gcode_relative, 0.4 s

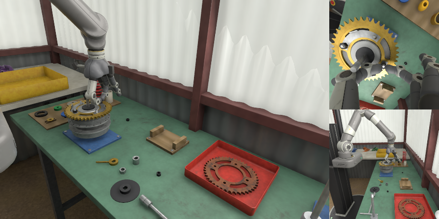R 488 177 883, 0 0 -100, 83 56 0, 7, tips 0 -17 158, 30 100 173, 0 13 160, -30 104 173. Base. Camera 140 -581 1243, 61 66 -44, 75 -66 5

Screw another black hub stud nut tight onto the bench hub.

G91 G1 X-1.1 Y0.6 Z0.5 A0.0 B0.1 C32.0 S14.3
M100 (thumb) 0.0 -1.3 0.0
M100 (index) 0.0 8.4 -4.4
M100 (middle) 0.0 2.6 -0.1
M100 (ring) 0.0 3.5 -2.2
